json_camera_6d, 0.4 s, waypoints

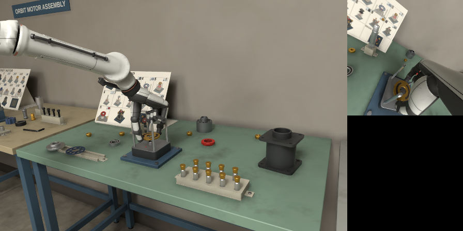R -88 66 1010, 5 96 28, 70 -23 67, 44, tips 21 22 176, 21 112 178, 9 64 89, -14 61 79, -31 59 72. Base. Camera 432, -5 -96 -28
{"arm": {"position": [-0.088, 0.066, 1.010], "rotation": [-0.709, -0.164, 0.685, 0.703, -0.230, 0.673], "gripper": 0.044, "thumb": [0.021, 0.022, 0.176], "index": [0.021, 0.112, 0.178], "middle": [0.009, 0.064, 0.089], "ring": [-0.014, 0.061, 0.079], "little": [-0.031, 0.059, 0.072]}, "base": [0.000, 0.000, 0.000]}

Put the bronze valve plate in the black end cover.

{"arm": {"position": [-0.088, 0.073, 1.013], "rotation": [-0.710, -0.162, 0.686, 0.703, -0.234, 0.672], "gripper": 0.029, "thumb": [0.022, 0.034, 0.176], "index": [0.022, 0.100, 0.177], "middle": [0.009, 0.064, 0.089], "ring": [-0.014, 0.061, 0.079], "little": [-0.030, 0.059, 0.073]}, "base": [0.000, 0.000, 0.000]}
